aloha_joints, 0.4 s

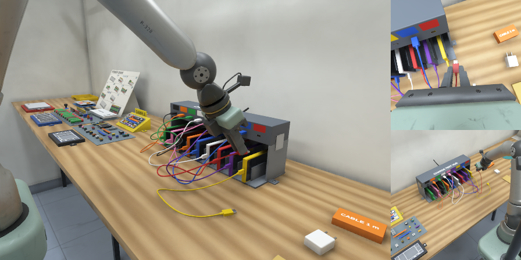R joints 37 19 12 114 8 16 -19, 555 -226 131, 51 -13 -85, -24 -97 1, 15. Torso joints 486. Base. Camera 89 -596 344, 63 73 -28, 76 -65 1
[0.640, 0.326, 0.216, 1.990, 0.134, 0.287, -0.330, 0.13, 0.486, 0.000, 0.000, 0.000]

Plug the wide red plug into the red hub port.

[0.724, 0.382, 0.356, 1.819, 0.168, 0.447, -0.523, 0.00, 0.486, 0.000, 0.000, 0.000]
